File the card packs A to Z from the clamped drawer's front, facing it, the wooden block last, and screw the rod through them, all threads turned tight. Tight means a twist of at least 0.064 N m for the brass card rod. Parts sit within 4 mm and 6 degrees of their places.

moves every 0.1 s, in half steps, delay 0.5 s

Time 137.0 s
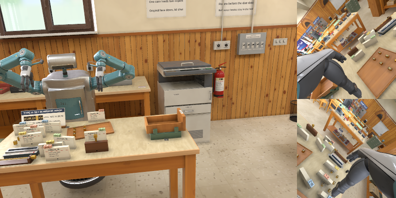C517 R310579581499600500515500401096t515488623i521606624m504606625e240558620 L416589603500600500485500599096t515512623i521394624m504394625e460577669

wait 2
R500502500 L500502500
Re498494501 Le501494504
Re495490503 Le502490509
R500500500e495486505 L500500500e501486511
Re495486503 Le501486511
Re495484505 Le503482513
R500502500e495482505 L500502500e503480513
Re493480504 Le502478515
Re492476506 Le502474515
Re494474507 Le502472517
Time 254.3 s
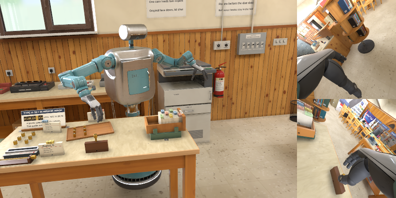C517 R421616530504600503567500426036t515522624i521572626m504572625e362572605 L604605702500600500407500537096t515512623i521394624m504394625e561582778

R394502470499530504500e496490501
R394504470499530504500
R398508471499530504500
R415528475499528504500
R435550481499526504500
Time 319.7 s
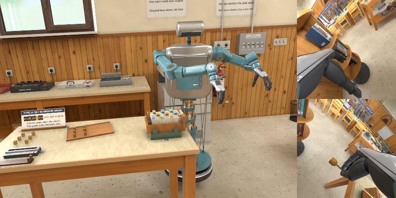C517 R608617577500600499511499401001t515537624i521553625m504553625e540574635 L691605617500600500456500590096t515512623i521394624m504394625e711582702

R485560494501496498500
R486554496
R489548495
R491542495501498498500
R492524498
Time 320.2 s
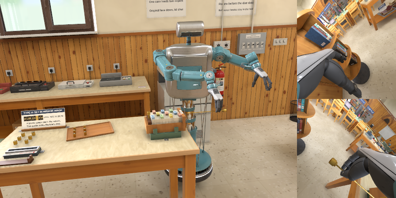C517 R605632576501600500513500401001t515537624i521553625m504553625e536578636 L691605617500600500456500590096t515512623i521394624m504394625e711582702

R490508499
hold
hold
hold
hold
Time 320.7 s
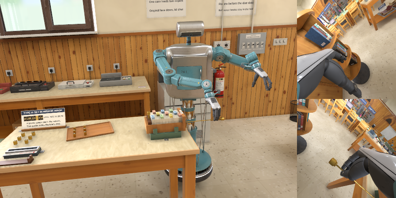C517 R602644575503600500515500401001t515537624i521553625m504553625e535584638 L691605617500600500456500590096t515512623i521394624m504394625e711582701

hold
R500498500
R499498502t501506498
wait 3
R498498501
R495498503
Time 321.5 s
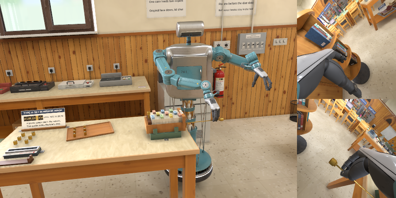C517 R601644575503600500515500401001t515537624i521553625m504553625e534584637 L691605617500600500456500590096t515512623i521394624m504394625e711582701

R489498501
R487498501
R490498499
hold
hold
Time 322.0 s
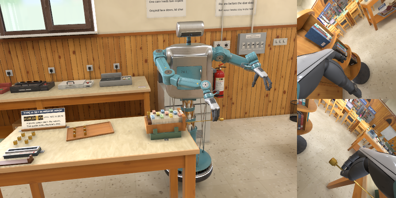C517 R601644575503600500515500401001t515538624i521553625m504553625e534584637 L691605617500600500456500590096t515512623i521394624m504394625e711582701

hold
R492500498
R484500498
R472500497
R462500494e466496495
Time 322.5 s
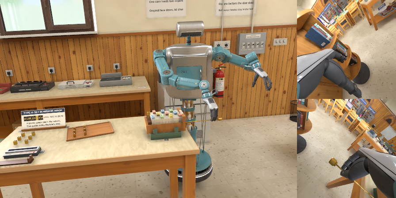C517 R599643575503600500515500401001t515538624i521553625m504553625e531584637 L691605617500600500456500590096t515512623i521394624m504394625e711582701

R452500493500502500500e458496495
R444500491e451498497
R438502492e444500500
R432500490
R430500492
R429498494
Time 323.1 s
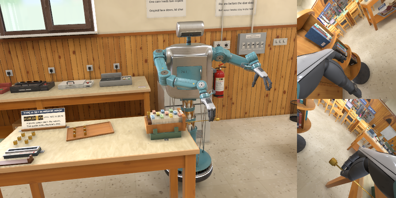C517 R594643575503600500515500401001t515538624i521553625m504553625e526584637 L691605617500600500456500590096t515512623i521394624m504394625e711581702

R433500495
R438500494
R444500493
R450498495e463490507
R462498496
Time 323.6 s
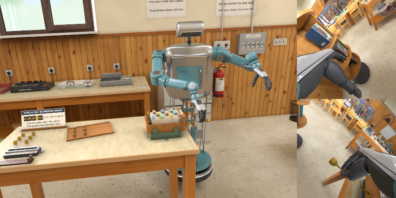C517 R576644572503600500514500401001t515538624i521553625m504553625e508584637 L691605617500600500456500590096t515512623i521394624m504394625e711582702

R472498497
hold
R496500501
hold
R500500500
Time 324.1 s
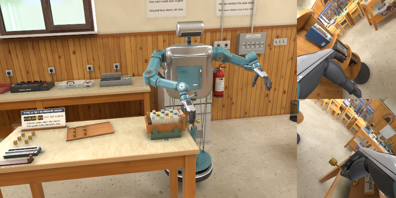C517 R561643571503600500514500401001t515538624i521553625m504553625e498583640 L691605617500600500456500590096t515512623i521394624m504394625e711581702

hold
hold
Li501500500
Li502500500m501500500
Lm502500500
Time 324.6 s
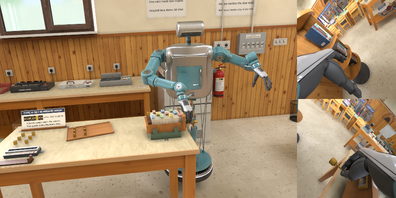C517 R558644571503600500514500401001t515538624i521553625m504553625e496583640 L691605617500600500456500590096t515512623i522394624m504394625e711581702

Li502500500
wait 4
Rt500503499i500499500m500499499 Lt500495501i500508501m500506500
Rt499500500i500499500m500499500 Lt500490501i500514501m500511500
Rt500499500i500501500m500501500 Lt500488501i500514501m500512500
Rt500498500i500502500m500502500 Lt500487500i500511500m500512500
Rt500497500i500503500m500503500 Lt500488500i500511500m500512500
R500494500t500495500i500506500m500507500 Lt500488500i500511500m500512500
R500470500t500494500i500508500m500508500 Lt500487500i500511500m500512500
R498440499t500496500 Lt500488500i500511500m500512500
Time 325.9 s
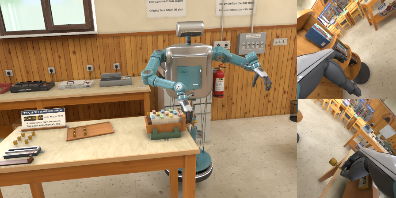C517 R558643571503600500514500401002t515537624i521554626m504553625e496583640 L691605617500600500456500590092t515507624i524402626m506399625e711581702

R496416501 Lt500490500i500505500m500507500
R492404506e477450492 Lt500498500i500504500m500505500
R479402515500502500500e468448498 Lt500498500m501503500
R464408526500506500500e454454509 Li500503500m500501500
R444426539500508500500e440464521 Lt500493499i500505499m500504499
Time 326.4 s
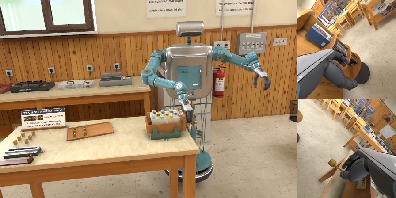C517 R558639571503600500514500401014t515531624i521561625m504561625e495580640 L691605617500600500456500590051t515487624i524422626m506419625e711581702

R427446549502508501500 Lt500499500i500501500m500501500
R415470556502510501500 Lt500499500i500499500
R410486557502510501500
R409498561501510502500
R412500559501510502500
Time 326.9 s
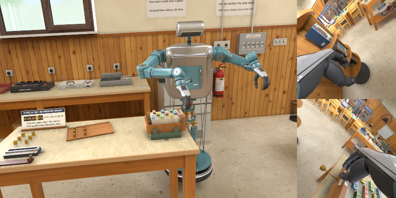C517 R554617574503600500512499401018t515530624i521563626m504563625e488570640 L691605617500600500456500590039t515481624i524428626m506427625e711581702

R417502556500508500500
R422502552500508500500e444484572
R435502543502506501500
R450500534502506501500
R470500519
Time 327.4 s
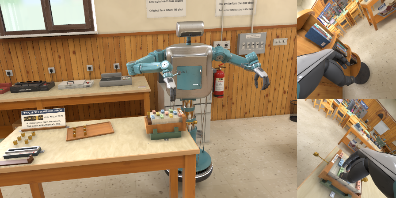C517 R533609588502600500504499400018t515530624i521563626m504563625e468567653 L691605617500600500456500590035t515478624i524428626m506428625e711581702

hold
hold
hold
hold
hold
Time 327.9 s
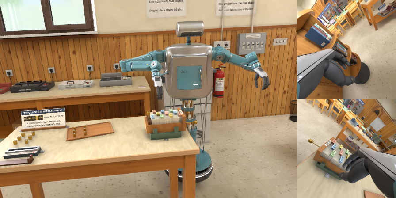C517 R514610600502600499497499400018t515530624i521563626m504563625e455564670 L691605617500600500456500590036t515478624i524428626m506428625e711581702

L498502499499500502500
L497510497502498509500
L491522494504494516500e497514497
L486534490504490524500e491522494
L476544488506488533500e487530493
L467554483508486539500e485536488
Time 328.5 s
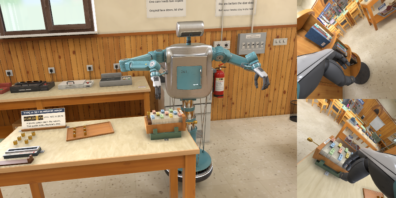C517 R513610601502600500496500400018t515530624i521563626m504563625e454563671 L691605617500600500456500590036t515478624i524428626m506428625e711581702

L456560478509484546500e482540483
L443566472511482553500e477546479
L430568469513482559500
L415568463517480562500
L401566459520480563500e462550455
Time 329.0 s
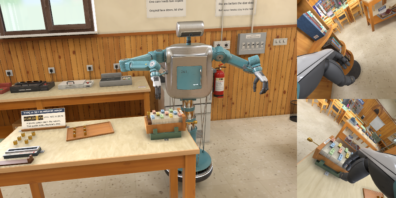C517 R513610601502600500496500400018t515530624i521563626m504563625e454563671 L686613615480598503451487586036t515478624i524428626m506428625e709585700

L388560456524480564500e458548447
L376554453527480563500e456544441
L366546450531482562500e452540433
L360538450535484557500e447532428
R500500500 L358530452537484549500e445522425
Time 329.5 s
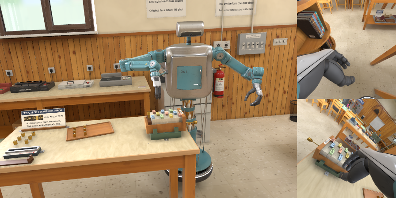C517 R513610601502600500496500400018t515530624i521563626m504563625e454563671 L667630607434575507453451574036t515478624i524428626m506428625e703597693

L360522457536486543500e446514423
L366518460538488535500e444506423
L376516461538490527500e444498423
L388512464536490520500e447490426
L401510467532490513500e452482431
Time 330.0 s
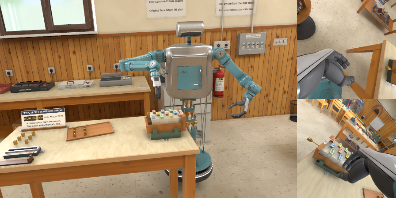C517 R513610601502600500496500400018t515530624i521563626m504563625e454564671 L631640594404527509481415548036t515478624i524428626m506428625e690608677

L416510467529490508500e454478438
L430508469524490502500e457476443
L444508471521490497500e463474451
L458504472518490496500e468474458
L469504475514492495500e473476468
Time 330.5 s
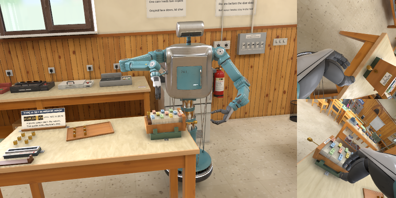C517 R513610601502600500496500400018t515530624i521563626m504563625e454564671 L596644583400497502503401513036t515478624i524428626m506428625e673608653

L477502479509494496500e478480475
L485502486505494497500e486486482
L492502492503496497500
L497500495
hold
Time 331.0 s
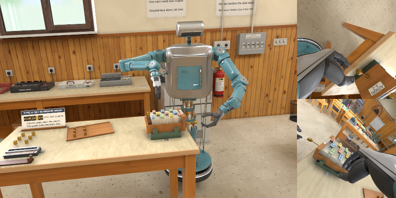C517 R513610601502600500496500400018t515530624i521563626m504563625e454564671 L583645576400497494503400496036t515478624i524428626m506428625e665603642

hold
L482502499t500499500i500502500m500502500
L463502498t500498500m500501500
L457500497t500494499i500503499m500503499
L466500497t499500500i500501500m500501500
